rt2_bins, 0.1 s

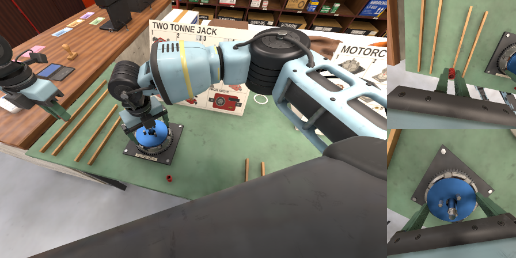R 502 40 60, 0 -1 -100, 33 -94 1, 109. L 584 281 141, 0 1 -100, -50 -86 -1, 16. Base. Camera 204 -21 478, 53 -16 -83, -30 -95 0

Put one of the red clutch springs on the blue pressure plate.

0 128 128 128 128 128 128 35 128 128 128 128 128 128 237 128 128 128
